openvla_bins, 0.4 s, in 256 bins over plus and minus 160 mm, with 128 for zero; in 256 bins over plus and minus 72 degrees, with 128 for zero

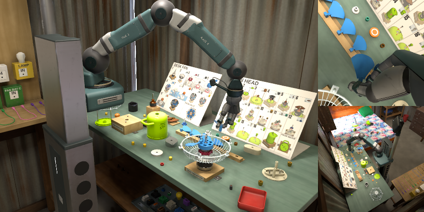R 270 88 1166, -36 92 -18, 49 35 80, 0, tips 41 34 123, 20 44 117, 5 40 64. Base. Camera 615, 0 -94 -33

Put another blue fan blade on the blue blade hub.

76 118 83 128 71 108 0 128 128 128 128 128 128 128 128 128 128 128 128
